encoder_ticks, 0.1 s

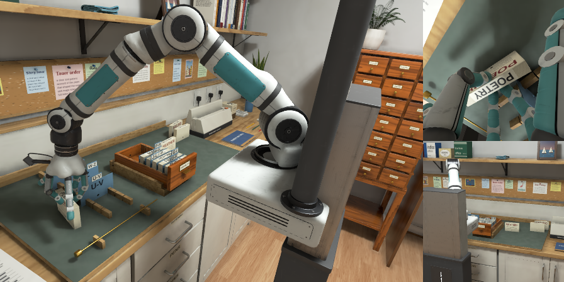R joints -31 46 89 6 41 128, 575 333 892, 2 9 -100, -19 -98 -9, 21, tips 0 -18 147, 109 -36 132, 11 15 147, -11 15 147, -110 -36 132. Torso joints 722. Base. Camera -109 714 1410, 44 -81 -39, -85 -51 10
1692,2577,3057,2112,2519,3506,21,0,-18,147,109,-36,132,11,15,147,-11,15,147,-110,-36,132,722,0,0,2048

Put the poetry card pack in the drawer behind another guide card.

1692,2576,3059,2112,2518,3506,3,0,-2,137,109,-36,131,2,2,138,-2,2,138,-109,-36,133,722,0,0,2048
